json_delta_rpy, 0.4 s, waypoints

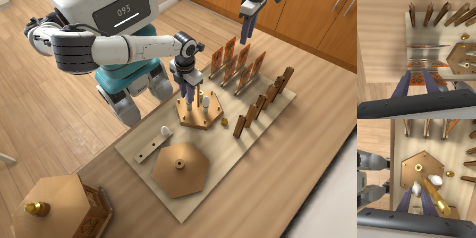R 378 53 127, 0 0 -100, 100 -1 0, 31. L 373 405 211, 0 0 -100, 18 -98 0, 40. Base. Camera 763 -265 781, -43 29 -85, 66 75 -8

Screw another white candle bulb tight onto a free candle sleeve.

{"right": {"position": {"x": -3.4, "y": 2.4, "z": -1.2}, "rotation": {"roll": 0.0, "pitch": 0.0, "yaw": -52.8}, "grip": 0.20}, "left": {"position": {"x": 0.2, "y": 0.2, "z": -0.4}}, "base": {"forward": -0.1, "left": 0.1, "turn_left": 0.0}}
